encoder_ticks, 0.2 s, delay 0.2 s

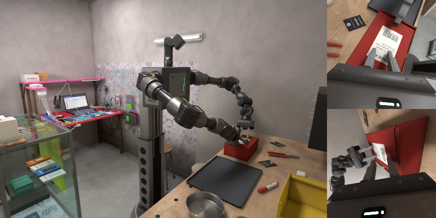R joints 70 19 -103 83 -13 12 -27, 543 79 115, 5 88 -47, -2 -47 -88, 31. L joints 81 48 -113 94 -21 15 -120, 550 203 98, 16 -69 -70, -98 -21 -1, 31. Torso joints 874. Base. Camera 824 -1093 571, -58 78 -23, 80 60 0
2843,2267,879,2993,1902,2186,1746,31,2966,2593,760,3122,1804,2222,684,31,874,0,0,2048

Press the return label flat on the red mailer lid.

2882,2351,892,3074,1873,2206,1761,40,2968,2566,774,3148,1793,2183,719,31,874,0,0,2048
